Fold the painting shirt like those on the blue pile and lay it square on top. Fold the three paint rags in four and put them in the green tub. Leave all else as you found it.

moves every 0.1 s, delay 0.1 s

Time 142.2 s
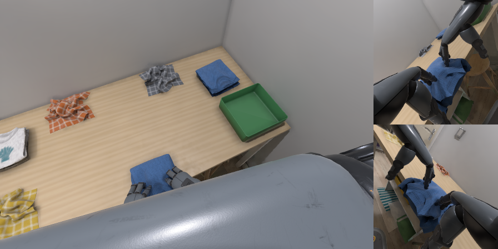C563 R495674270487598512424482563095t517491623i529602625m506603624r482602621e604602265 L464674257501598519497519402093t516508623i529399625m506398625r482397621e394587189

R501506497507500510500 L502506498511500500500
R501506497507500509500 L502506498511500499500
R501505497508500509500 L502505498512500499500
R501505496508500509500 L502505498512500500500
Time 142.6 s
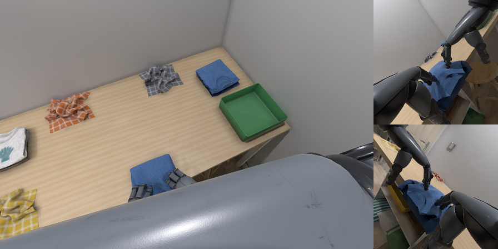C563 R495676269473594523428465560095t517491623i529602625m506603624r482602621e604602264 L465676256501593536497536407093t516508623i529399625m506398625r482397621e396590189

R501506496507499509500 L501506498512500500500
R500506497507499509500 L502506498512500499500
R500506498507500509500 L501506498511500499500
R500506498507500509500 L501506498511500500500
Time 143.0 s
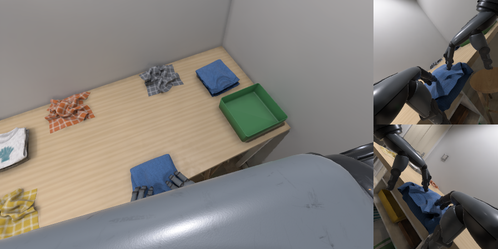C563 R495678268461586533434449555095t517491623i529602625m506603624r482602621e602604265 L466678256502585552498552415093t516508623i529399625m506398625r482397621e399594190

R501506499507499509500 L501506498512500500500
R501505499507499509500 L500505499512500499500
R501505499507500509500 L500505499511500499500
R500505499507500509500 L500505499511500500500
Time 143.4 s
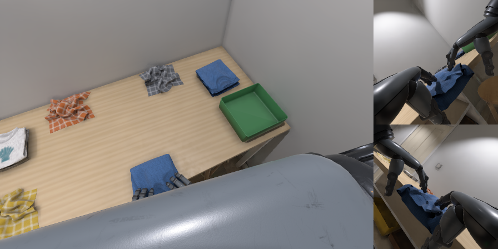C563 R495680268449575542442434548095t517491623i529602625m506603624r482602621e598608265 L466680256502575566498566425093t516508623i529399625m506398625r482397621e403600192

R500505499507500508500 L500505499510500500500
R500504499506500507500 L500505499508500500500
R500503500504500505500 L500504500506500500500
R500503500503500504500 L500503500505500500500
